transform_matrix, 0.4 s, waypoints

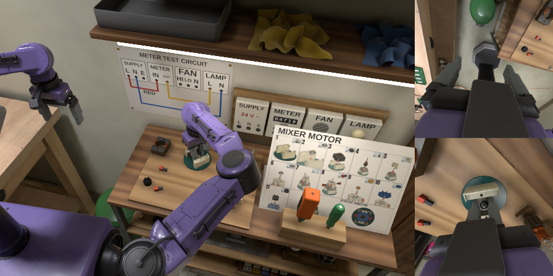R 585 -254 48, 0 0 -100, 66 -75 0, 21. L 465 135 294, 0 0 -100, 0 -100 0, 94. Base. Camera -128 -403 947, 66 10 -74, 16 -99 0
right matrix: 0.749 0.663 0.001 0.585 0.663 -0.749 0.001 -0.254 0.002 0.000 -1.000 0.048; gripper: 0.021
left matrix: 1.000 0.000 0.001 0.465 0.000 -1.000 0.000 0.135 0.001 0.000 -1.000 0.294; gripper: 0.094
base: 0.000 0.000 0.000

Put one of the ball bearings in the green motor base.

right matrix: 0.749 0.663 0.000 0.585 0.663 -0.749 0.002 -0.254 0.001 -0.001 -1.000 0.053; gripper: 0.036
left matrix: 1.000 0.000 0.000 0.465 0.000 -1.000 0.000 0.135 0.000 0.000 -1.000 0.294
